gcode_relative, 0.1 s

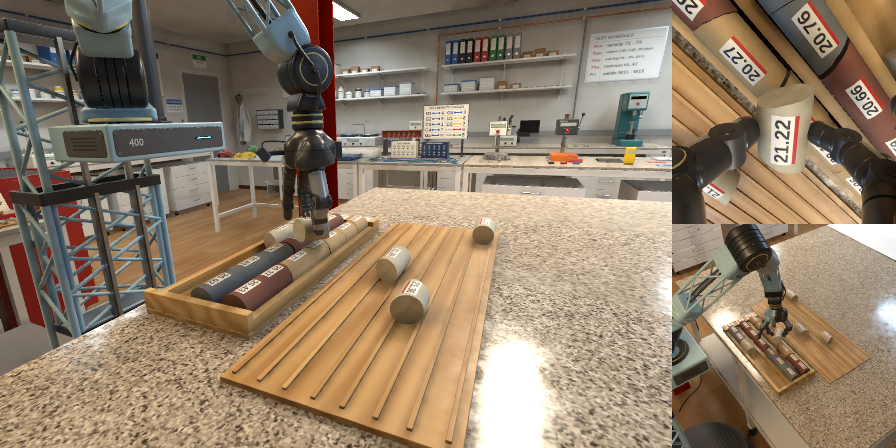R 583 -2 110, 1 0 -100, -71 71 -1, 38, tips 0 -32 175, 30 95 176, 0 29 177, -30 95 177. Base. Camera 931 -636 301, -41 87 -27, 91 42 -3

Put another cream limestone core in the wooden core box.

G91 G1 X-18.7 Y-0.7 Z-0.5 A0.2 B-0.1 C8.6 S23.6
